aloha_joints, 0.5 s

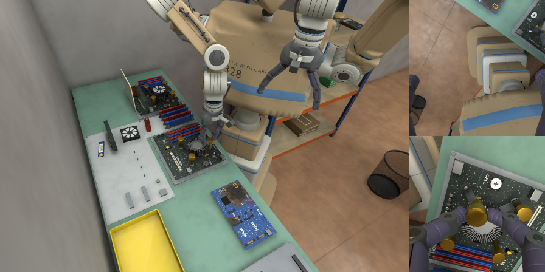R joints 130 -7 -121 112 -44 22 -134, 300 -50 108, 1 0 -100, 95 -31 1, 19, tips 0 -18 146, 0 17 146. L joints 161 17 -111 108 -70 62 -90, 278 154 352, 0 0 -100, 0 -100 0, 126, tips 0 75 146, 0 -74 147. Torso joints 458. Base. Camera 846 180 719, -64 -30 -71, -45 89 3
[2.804, 0.296, -1.935, 1.893, -1.217, 1.087, -1.563, 1.00, 0.000, 0.075, 0.146, 0.000, -0.074, 0.147, 2.267, -0.119, -2.116, 1.957, -0.768, 0.391, -2.344, 0.15, 0.000, -0.018, 0.146, 0.000, 0.017, 0.146, 0.458, 0.000, 0.000, 0.000]

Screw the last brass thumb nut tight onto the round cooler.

[2.803, 0.298, -1.934, 1.894, -1.216, 1.085, -1.562, 1.00, 0.000, 0.075, 0.146, 0.000, -0.074, 0.147, 2.221, -0.192, -2.133, 1.959, -0.730, 0.327, -2.498, 0.03, 0.000, -0.004, 0.141, 0.000, -0.003, 0.138, 0.459, 0.000, 0.000, 0.000]
